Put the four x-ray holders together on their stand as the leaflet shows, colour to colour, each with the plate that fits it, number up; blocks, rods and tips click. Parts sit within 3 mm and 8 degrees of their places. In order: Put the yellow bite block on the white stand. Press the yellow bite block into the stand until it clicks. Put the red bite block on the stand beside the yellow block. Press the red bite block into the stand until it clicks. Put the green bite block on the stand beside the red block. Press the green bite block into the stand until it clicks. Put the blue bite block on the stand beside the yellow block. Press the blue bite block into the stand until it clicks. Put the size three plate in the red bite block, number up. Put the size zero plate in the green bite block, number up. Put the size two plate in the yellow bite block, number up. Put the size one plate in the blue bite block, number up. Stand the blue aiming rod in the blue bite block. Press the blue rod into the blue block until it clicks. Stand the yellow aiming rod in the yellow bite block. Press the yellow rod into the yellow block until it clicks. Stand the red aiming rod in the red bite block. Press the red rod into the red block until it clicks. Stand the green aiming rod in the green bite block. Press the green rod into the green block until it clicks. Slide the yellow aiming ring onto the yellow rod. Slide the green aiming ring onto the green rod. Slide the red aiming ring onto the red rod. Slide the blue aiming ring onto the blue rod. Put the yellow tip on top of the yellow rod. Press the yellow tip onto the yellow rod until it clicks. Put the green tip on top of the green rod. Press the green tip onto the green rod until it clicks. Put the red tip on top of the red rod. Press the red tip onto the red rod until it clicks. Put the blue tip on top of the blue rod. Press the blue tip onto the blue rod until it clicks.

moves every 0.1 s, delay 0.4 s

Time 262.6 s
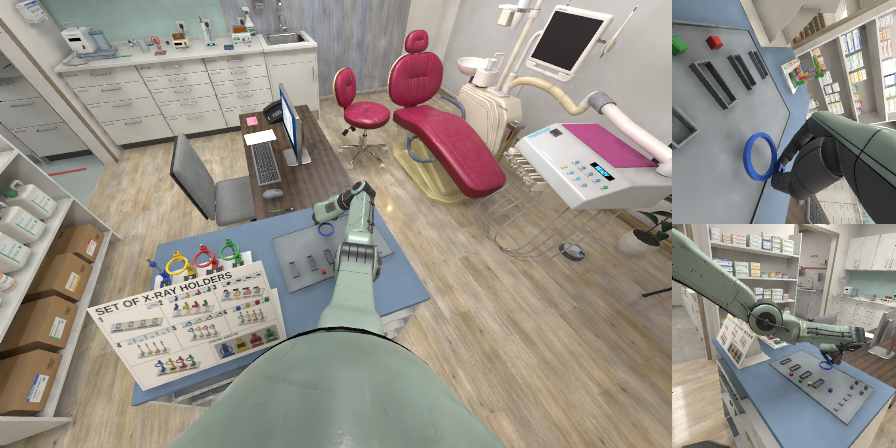C551 R487696419479587546407497464003t519539649i522571651m508553584r486549574e515626325

Re500494502
hold
hold
hold
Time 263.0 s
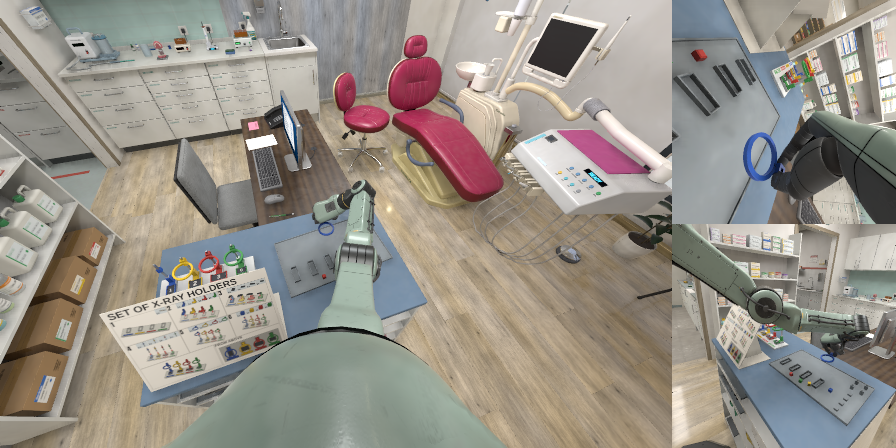C551 R487697419479587546407497464003t519539649i522571651m508553584r486549574e515627325

R495491498
R489483496
R479481491499500499500
R470481486
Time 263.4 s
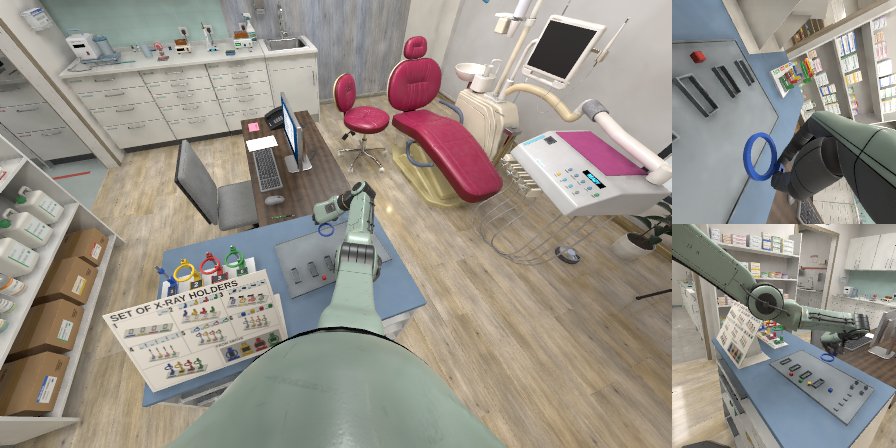C551 R487697418479587546407497464003t519539649i522571651m508553584r486549574e515627325

R461483483
R455485481
R452486479
R451488478499501501500
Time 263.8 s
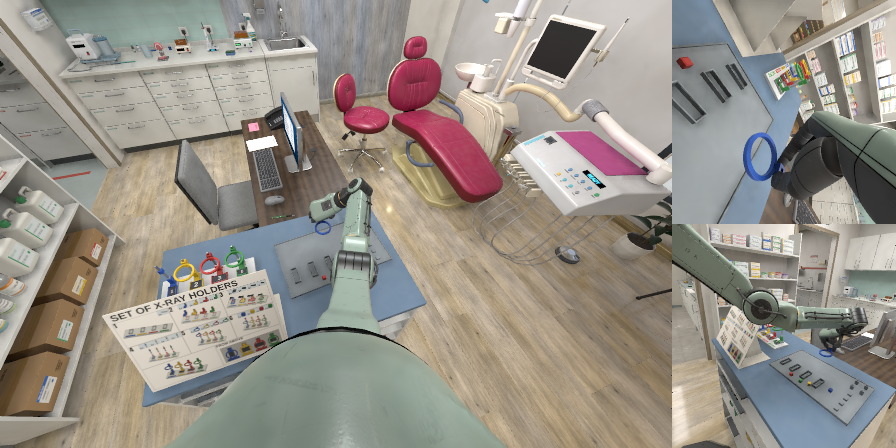C551 R481690416480587545407498464003t519539649i522571651m508553584r486549574e510635319

R451490479
R451491479
R451492478
R452492478
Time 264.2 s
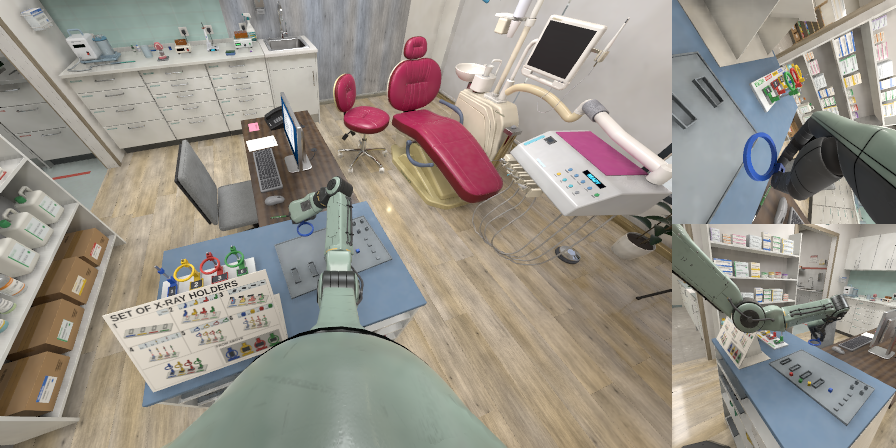C551 R462684407481587545407498465003t519539649i522570651m508553584r486549574e501643310

R452493479500501501500
R451494479
R451494478499500501500
R451494478
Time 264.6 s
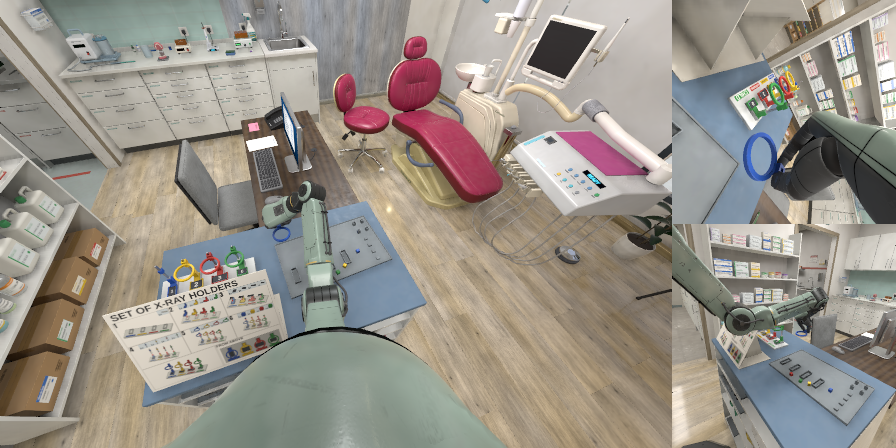C551 R440680397481587545406497465003t519539649i522570651m508553584r486549574e493647303

R451495478
R451496478500501500500
R451496478
R451496478
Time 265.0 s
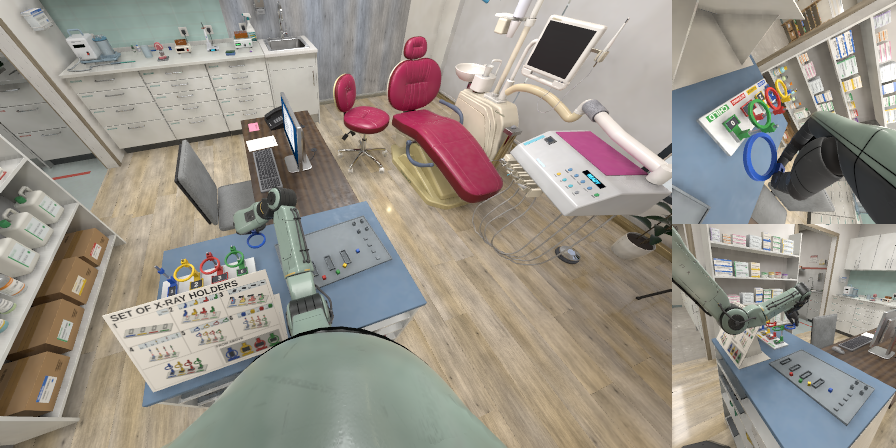C551 R419677387481588544406496466003t519539649i522570651m508553584r486549574e484649298

R451497478499500501500
R451497479
R451497479
R452499478500500501500
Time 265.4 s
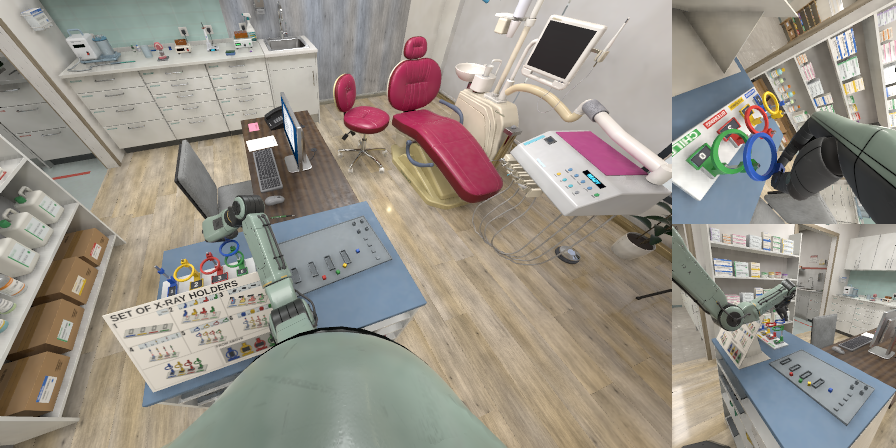C551 R397675377482588544405497468003t519539649i522570651m508553584r486549574e474648295

R451499478500501501500
R451500478
R452500478
R454503479500500501500
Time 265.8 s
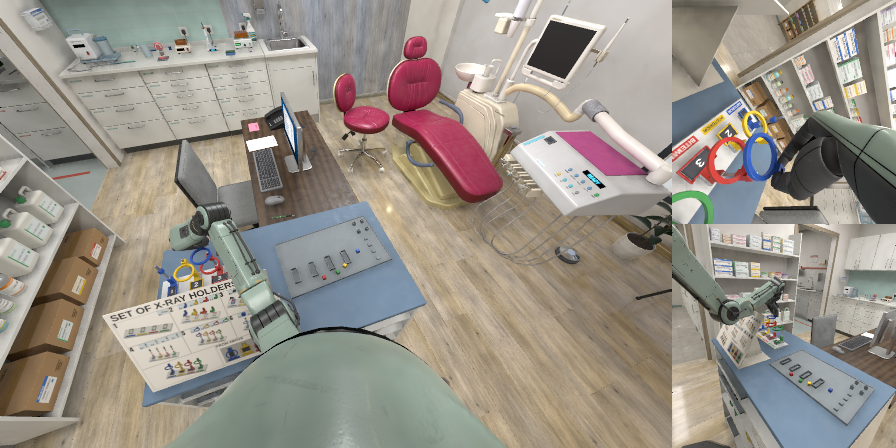C551 R375675367482588543405496468003t519539649i522570651m508553584r486549574e464645292

R463506483
R477509490
R490508495500500501500
hold
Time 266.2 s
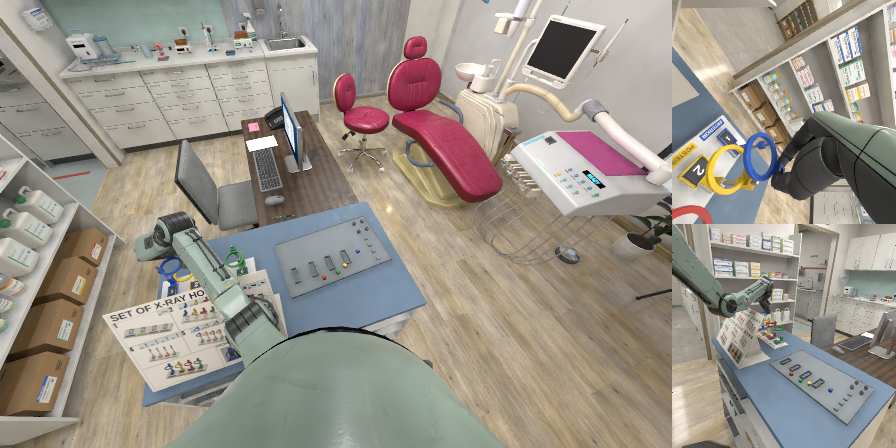C551 R354675358482589543405496469003t519539649i522570651m508553584r486549574e453640290

R500500500
hold
hold
R500500501500502499500
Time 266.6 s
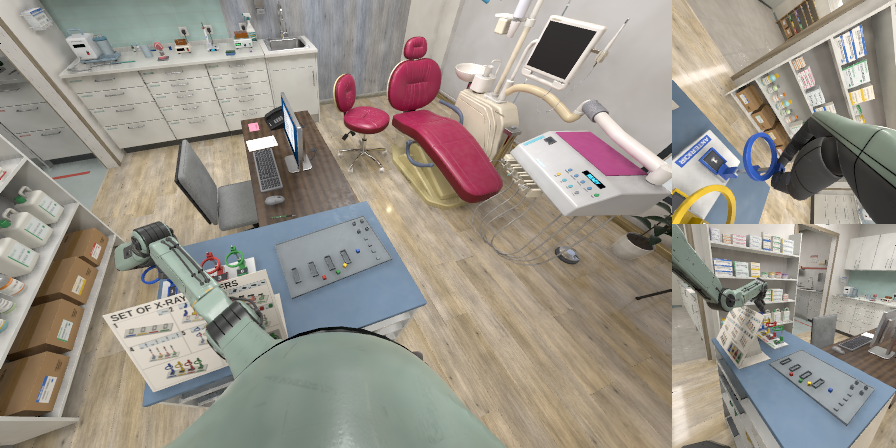C551 R345678353482589543405496469003t519540649i522571651m508553584r486549574e449638289

R499501501500504498500
R498501501500504499500
R499502500
R500504500
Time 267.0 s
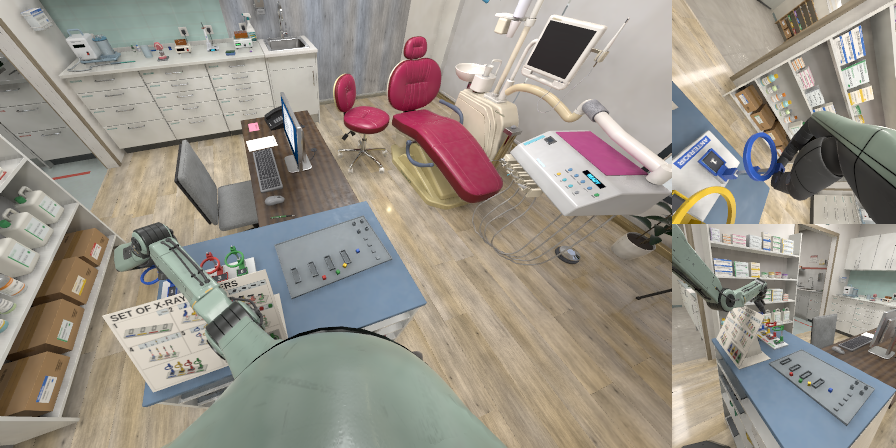C551 R345678353482588543405496470003t519539649i522570651m508553584r486549574e449638289

R501505500
R501507500
R501509500
R500510500
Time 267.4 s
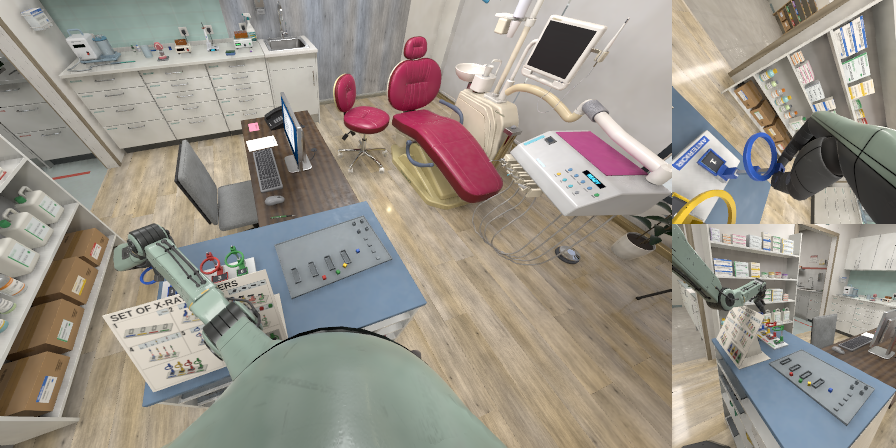C551 R344679354485589544404497474003t519539649i522571651m508553584r486549574e448638289

R500509500
R500509500
R500508501
R500505501
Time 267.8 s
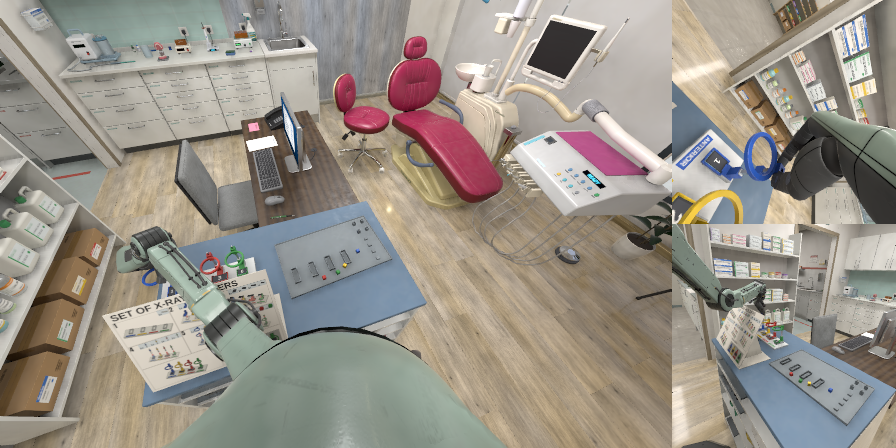C551 R344683353485589544404497474003t520539649i522570651m508553584r486549574e448638288

hold
hold
Rm500500499
R501501501t500502499i500498499
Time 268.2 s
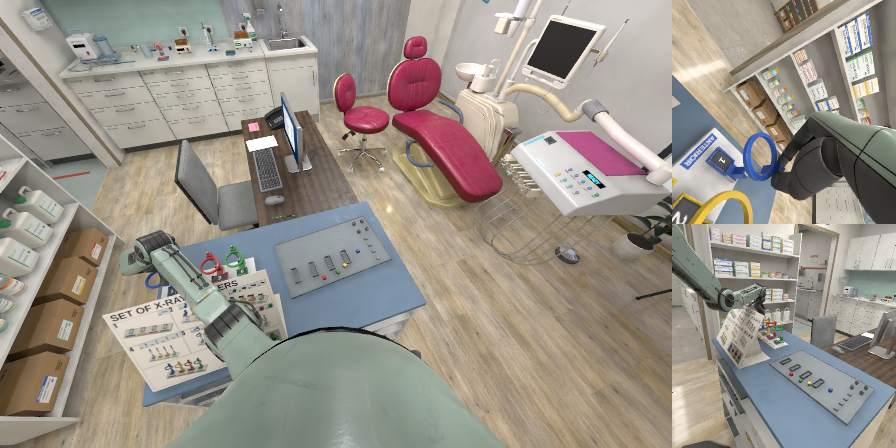C551 R344686353485589544404497474003t520539649i522570651m508553584r486549574e449638288

Rt500499500i500501500m500500501
R500502501m500500501
Rt500499500
R500500500t500499500i500501500
R500497499t500498500i500502500
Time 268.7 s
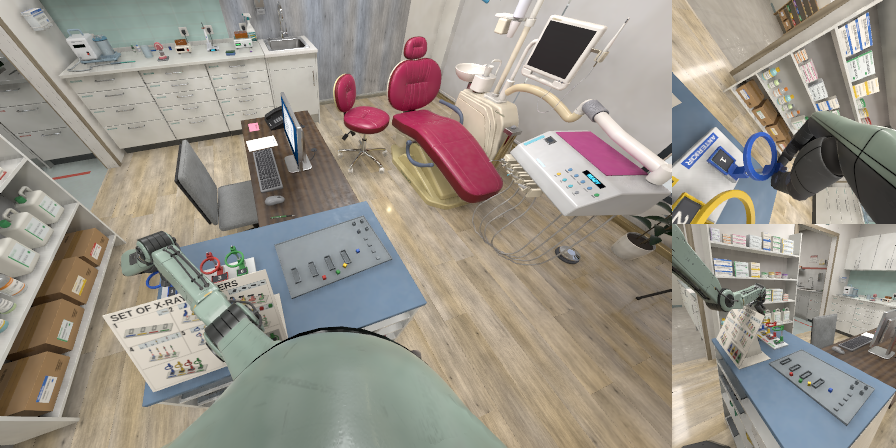C551 R344687354485589544404497474004t520539649i522571651m508553584r486549574e449638288

R500489499t500495500i499506500r500500501
R501481500t500494500i499507500m500500502r500499503
R505478501500501499500t500497499i499505499m500500503r500499504
R512480502499502499500m500499504
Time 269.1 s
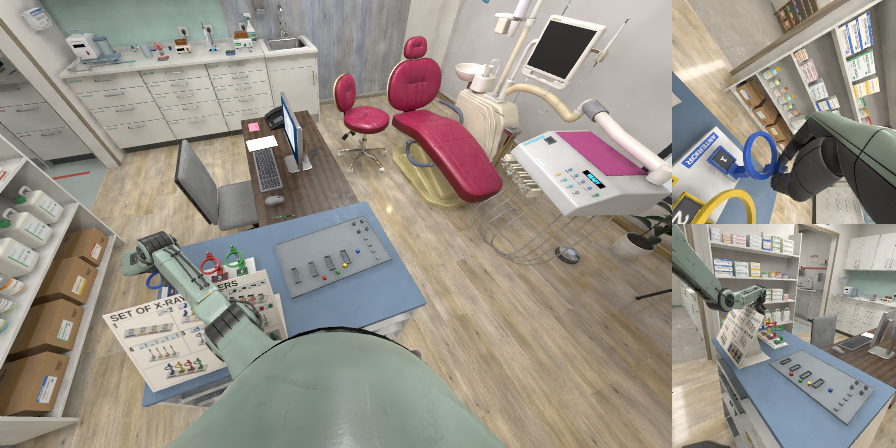C551 R344687354485589544404497474006t520538649i522573651m508553584r486549574e449638288

R527485504498504499500m500500502r500500502
R543491506496507499500m500500502
R555496508495509499500r500500501
R560498510495509498500r500500501
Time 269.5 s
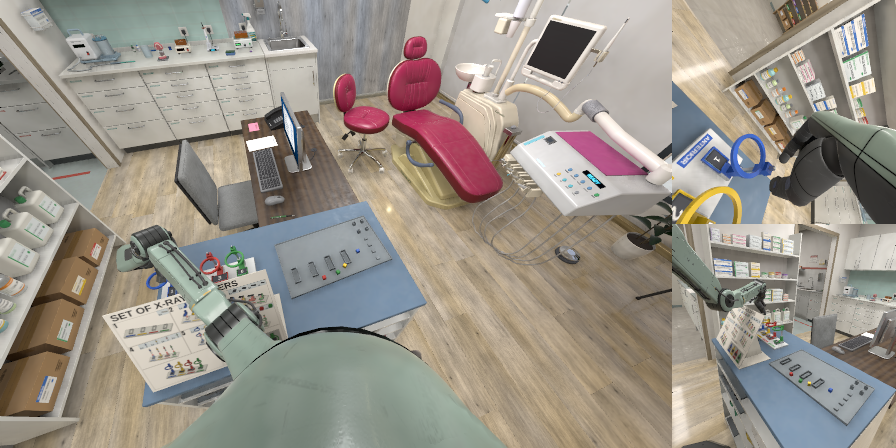C551 R347678354486589544403497475014t519533649i521579650m508553588r486548578e450639288

R561499510495509498500
R561500509495510498500
R561502509494510498500
R561503509494510499500
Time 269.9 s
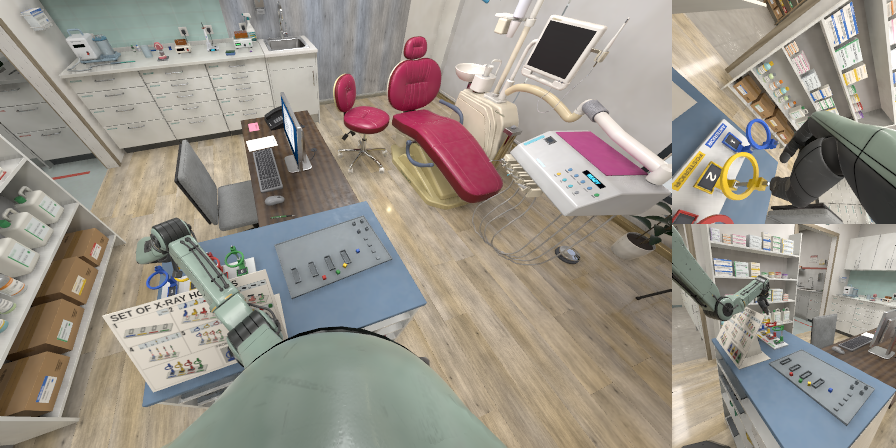C551 R369675357492592539401497487014t520533648i521579650m508552589r486548579e462648286

R562503510495510499500
R562504510495510499500
R561505509494509499500
R561506509494509499500
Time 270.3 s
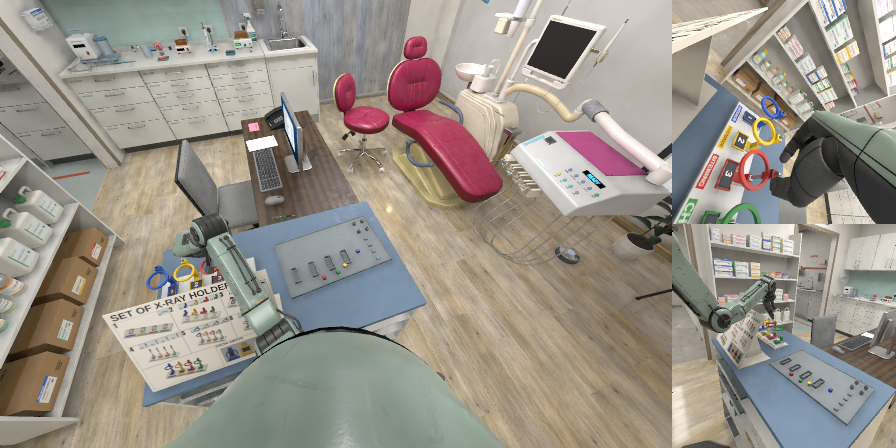C551 R396675361498594533400497501014t520533648i521579650m508552589r486548580e475654284

R561506510494510500500
R562507510495510500500
R562508509495509500500
R561509510495509500500
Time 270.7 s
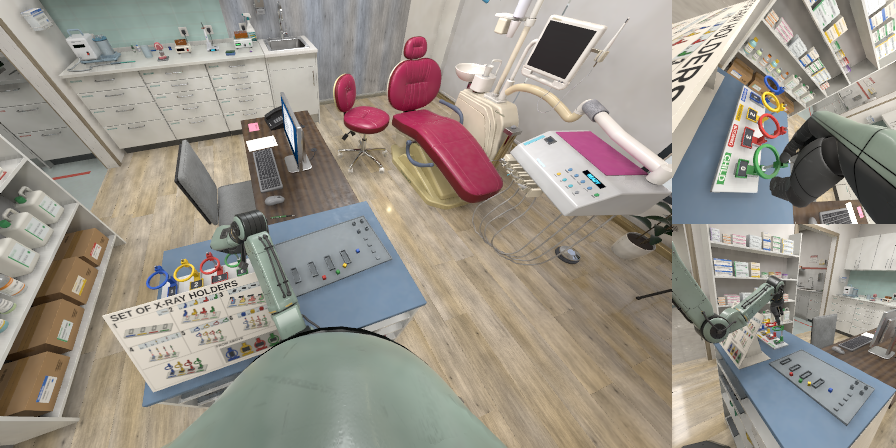C551 R423677365502597525401498515014t520533648i521579650m508552589r486548580e487658281

R561510510495510500500
R561510510495510500500
R561512509495509501500
R560514509495509501500
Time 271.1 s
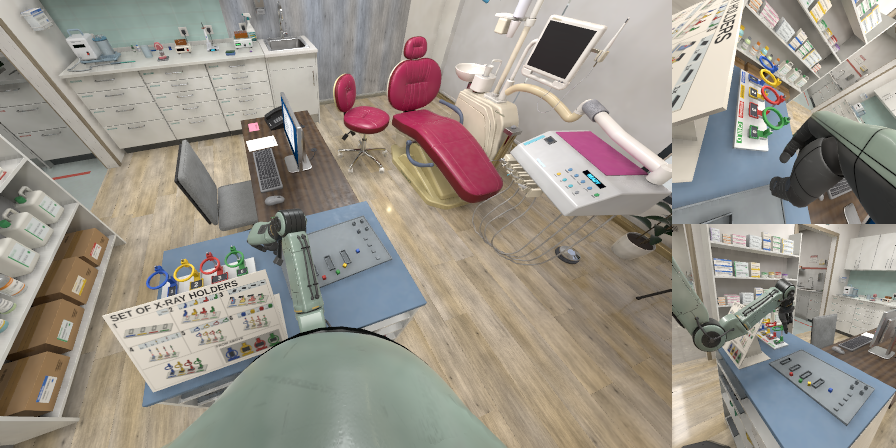C551 R450680370504598518404498529014t520533648i521579650m508552589r486548580e496660280

R561516509495509501500
R560518509495509501500
R558522509495509501500
R554525508496509501500
